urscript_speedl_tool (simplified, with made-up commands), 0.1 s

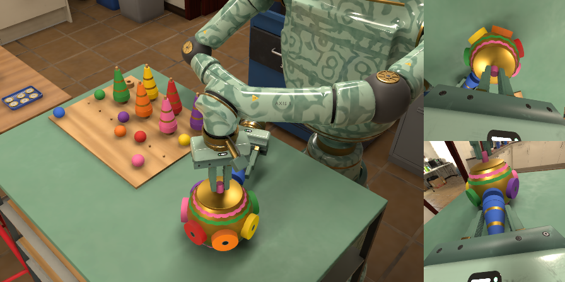R 49 775 784, -31 26 -91, -95 -1 32, 46. L 6 685 653, -1 100 0, -98 -1 -18, 16. Base. Camera 1700, -1 65 76, 100 2 0

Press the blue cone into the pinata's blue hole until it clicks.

right: speedl(in_tool([0.009, 0.006, 0.045, 0.00, 0.00, 0.00]), a=5)
right: rq_move(155)
left: speedl(in_tool([0.000, 0.000, 0.000, 0.00, 0.00, 0.00]), a=5)
left: rq_move(255)
set_base([0.000, 0.000, 0.00])
